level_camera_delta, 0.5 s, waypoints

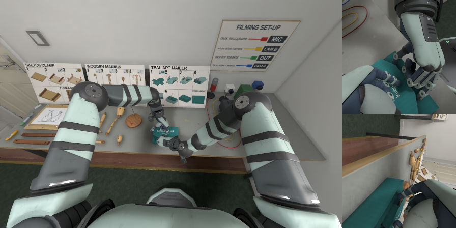R -37 614 307, -2 71 71, -100 -2 -2, 54, tips 13 -8 102, 14 80 106, 5 36 63, -8 34 56. L -68 585 332, -42 84 -34, -90 -44 2, 56, tips 13 10 103, 13 -79 106, 5 -37 62, -8 -34 56. Base. Camera 665, 0 78 63, 100 0 0

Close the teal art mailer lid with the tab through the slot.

R501499496500500499496t504501501i501494501r500500500 L500510501500500500501t500499500i501498499r500500500 B500500500
